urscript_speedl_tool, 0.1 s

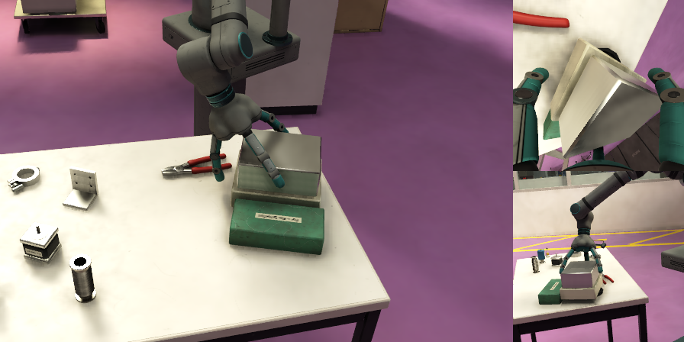R 65 840 1083, 49 87 -4, 87 -49 -8, 184, tips 0 -106 179, 91 53 179, -91 53 179. Camera 935, 4 62 78, 100 -7 0

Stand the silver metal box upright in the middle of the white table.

speedl(in_tool([0.000, 0.000, 0.000, 0.00, 0.00, 0.00]), a=5)
rq_move(9)
set_thumb([0.000, 0.059, 0.000])
set_index([-0.049, -0.030, 0.000])
set_middle([0.049, -0.030, 0.000])
